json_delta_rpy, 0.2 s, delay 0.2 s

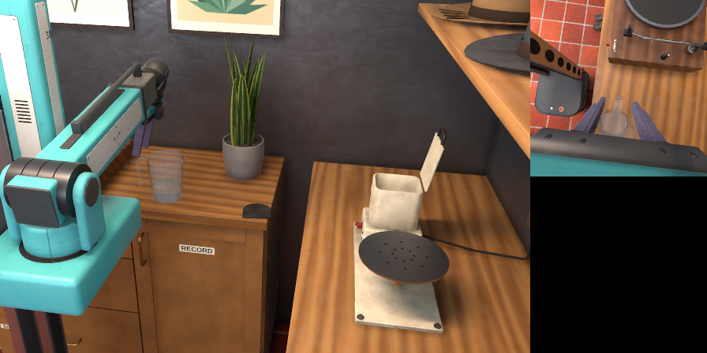R 4 601 169, -26 1 -97, 3 100 0, 62. Camera 603 -860 848, -12 89 -45, 99 14 3

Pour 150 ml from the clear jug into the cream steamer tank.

{"arm": {"position": {"x": -3.6, "y": 0.2, "z": -14.8}}}
